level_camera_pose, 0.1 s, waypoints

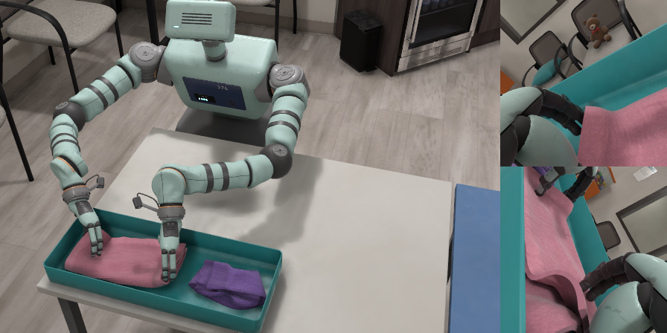R -389 1041 934, -2 93 -38, 55 -31 -78, 55, tips 12 5 105, 18 73 106, 3 72 106. L -200 1041 865, -10 97 -23, -22 20 95, 57, tips 14 -3 104, 18 -73 105, 3 -71 106. Base. Camera 1072, 0 64 76, 100 0 0
R403760483498593462555469422055t500500500i500500500m500500500 L450760466490597477478520595057t500500500i500500500m500500500 B500500500

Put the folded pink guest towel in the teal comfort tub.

R402760484498593462555470422056 L450760466490597477479520596063t499506499m500499500
